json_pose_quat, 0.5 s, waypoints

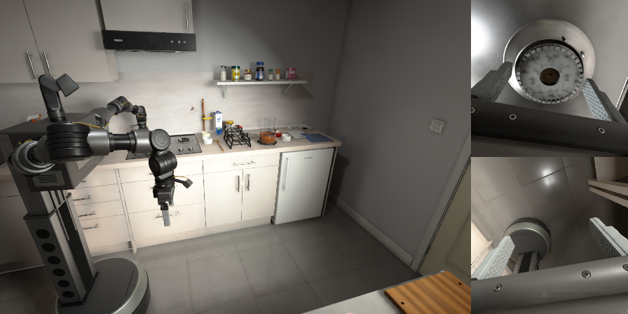R 564 -386 1077, 0 0 -100, 0 -100 0, 110. L 181 882 944, 0 0 -100, 12 99 0, 102. Base. Camera 709 -1122 1618, 13 91 -40, 99 -14 1
{"right": {"position": [0.564, -0.386, 1.077], "rotation": [0.000, 1.000, 0.000, -0.001], "gripper": 0.110}, "left": {"position": [0.181, 0.882, 0.944], "rotation": [0.000, -0.061, -0.998, -0.001], "gripper": 0.102}, "base": [0.000, 0.000, 0.000]}

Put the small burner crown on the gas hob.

{"left": {"position": [0.177, 0.881, 0.978], "gripper": 0.076}}
